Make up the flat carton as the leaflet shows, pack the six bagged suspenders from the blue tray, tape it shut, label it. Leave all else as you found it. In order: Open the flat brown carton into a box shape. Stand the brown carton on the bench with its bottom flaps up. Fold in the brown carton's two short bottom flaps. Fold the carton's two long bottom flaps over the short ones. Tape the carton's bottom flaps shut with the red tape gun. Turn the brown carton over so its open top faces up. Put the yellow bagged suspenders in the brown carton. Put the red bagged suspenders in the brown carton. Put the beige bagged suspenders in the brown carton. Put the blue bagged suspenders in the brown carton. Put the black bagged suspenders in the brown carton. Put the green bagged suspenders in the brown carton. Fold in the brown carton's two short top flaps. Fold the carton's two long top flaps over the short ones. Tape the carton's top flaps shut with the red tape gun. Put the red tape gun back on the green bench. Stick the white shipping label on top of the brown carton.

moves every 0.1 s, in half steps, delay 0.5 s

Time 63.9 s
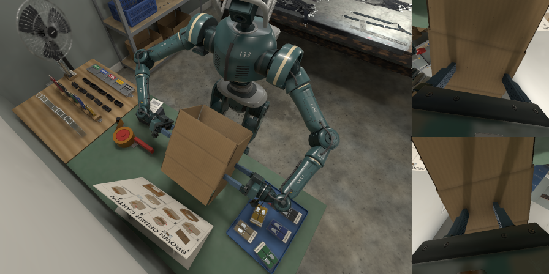C559 R466691365580501440548558566055e417669470 L520691325419500559452442434106e611673348

R510518495529502478500 L492520509530500479500
R510522495529500478500 L490524507529500480500
R511524494525500479500 L490526507526500483500
R510526495521500484500 L492526506521500486500
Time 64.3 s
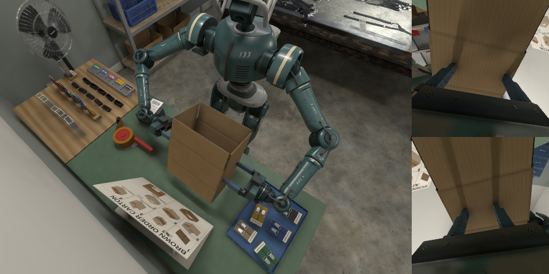C559 R466693366580501440556534576055e416668469 L520693325419500559444466424106e610673348

R510526495 L490526507512498492500
R510520495504502496500 L490522507
R511510494
R511502494 L490504507
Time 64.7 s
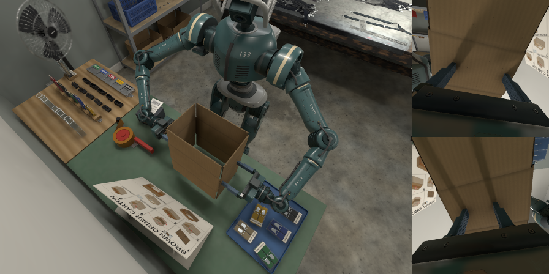C559 R466698366580501440559509580055e417669468 L521698325419500559441491420106e609673347

hold
hold
L489500506
R508496494500500500514
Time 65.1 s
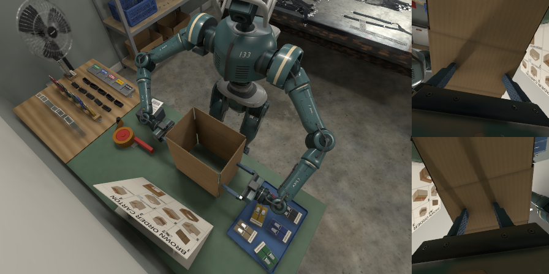C559 R466703366580500440560500580055e418671467 L521703325419500559441500419106e608675348

R506496497 L493498505
R503496500500502500524 L499498501
R499496504 L503498497
R493496505500502500519 L505498494
R489496506497500503500 L508498494497500503500
R490496507492500506512 L511496494492500506500
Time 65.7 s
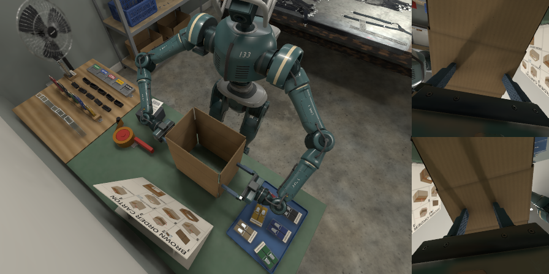C559 R466703366580500440560500580056e418671466 L521703325419500559441500419106e607676348

R492492509484500512500 L511494497484500512500
R496490510477500517500 L511490500477500517500
R499486510467500524500 L509486502467500524500
R502484510457500532500 L510484504457498532500
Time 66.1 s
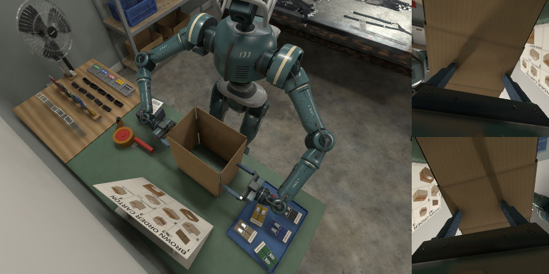C559 R466702366580500440560500580092e418671467 L521702325419500559441500419105e607676348

R503482511451500536500 L512482505452498537500
R503480511448502539500 L510480507448500539500
R503480511448502539500 L510478507447500541500
R503480511448500539500 L510480507447498541500
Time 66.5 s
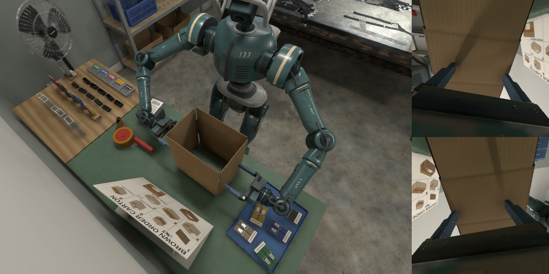C559 R464701368580500440559514579104e417671470 L523701324419500559441486420105e608675348

R502480513447500541500 L512480508448498539500
R502478513447500541500 L512480508448500539497
R503480511445500539500e501502517 L512480505447500541500
R503480511446500538500 L510482507447500541500
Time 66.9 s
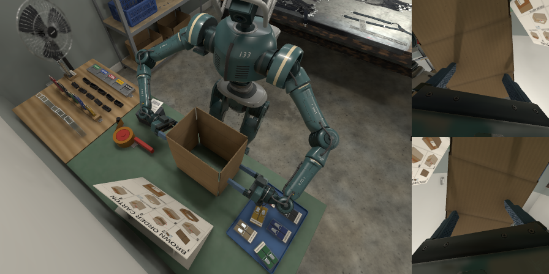C559 R465697370580500440551553568104e417672474 L525697325419499559450447431105e612675349

R505480513448500539500 L510480507447500541500
R503482511452500537500 L510482507453500536500
R502488507470500521500 L507488504471498522500
R500496503489500506500
